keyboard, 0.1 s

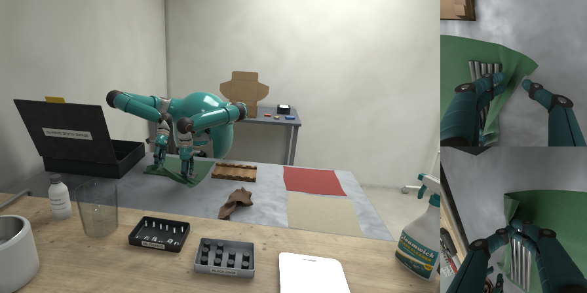R -284 584 1249, -9 82 -57, 14 57 81, 0, tips 0 -6 146, 12 5 147, -12 4 148. L -129 578 1143, 2 100 8, -16 8 -98, 28, tips 0 23 145, 12 -22 146, -12 -22 146. Base. Camera 621, 1 36 93, 100 -3 0

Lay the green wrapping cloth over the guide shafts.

-
